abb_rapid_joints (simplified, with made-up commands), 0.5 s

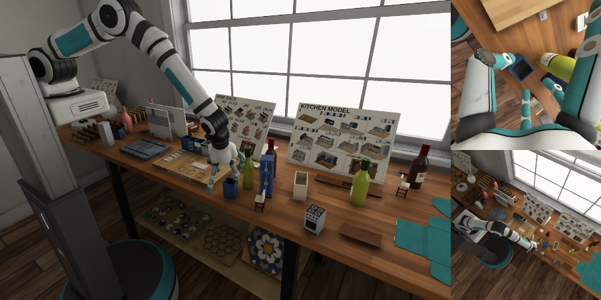R joints 73 62 82 34 40 -24, 325 -549 121, 35 9 -93, 24 -97 0, 70, tips 0 -43 147, 113 -36 129, 25 35 146, -25 35 146, -111 -36 131. Torso joints 867. Base. Camera -323 -1030 614, 71 54 -45, 58 -81 -6
MoveAbsJ [72.6,62.5,82.0,34.1,39.6,-23.9], v10, fine, tool0;
g_MoveTo 69.7;
Set_thumb [0.0,-42.7,146.8];
Set_index [112.7,-36.5,129.0];
Set_middle [25.0,35.0,146.4];
Set_ring [-25.1,34.9,146.5];
Set_little [-111.2,-36.2,130.8];
Set_torso [867.0];
Set_base [0.0,0.0,0.0];

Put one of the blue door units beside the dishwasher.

MoveAbsJ [72.6,70.2,75.6,35.6,38.2,-25.6], v150, fine, tool0;
g_MoveTo 65.1;
Set_thumb [0.0,-38.7,146.9];
Set_index [112.3,-36.3,129.4];
Set_middle [23.5,32.5,146.4];
Set_ring [-23.1,32.4,146.5];
Set_little [-112.9,-36.9,129.0];
Set_base [0.0,-0.2,0.0];
